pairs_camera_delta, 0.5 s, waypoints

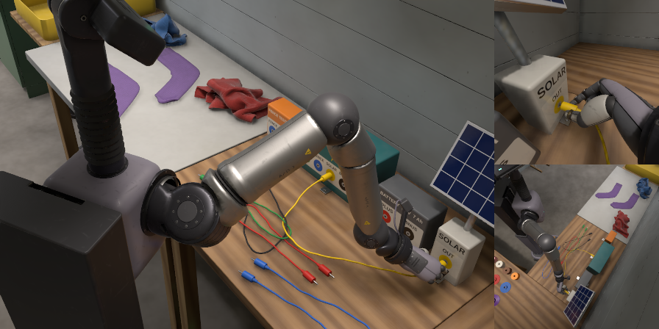R 413 221 1191, 56 25 79, 59 54 -60, 4, tips 12 27 104, 13 49 105, 6 38 52, -9 36 47. Base. Camera 974, 0 -78 -63

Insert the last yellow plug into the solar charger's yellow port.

position x=+15 y=-13 z=+14 rotation rx=+7.9 ry=+3.1 rz=+10.2 grip=-4 thumb thumb_x=+4 thumb_y=+32 thumb_z=-17 index index_x=+7 index_y=-32 index_z=-20 middle middle_x=+0 middle_y=+0 middle_z=+0 ring ring_x=+0 ring_y=+0 ring_z=+0 | base forward=+0 left=+0 turn_left=+0.0
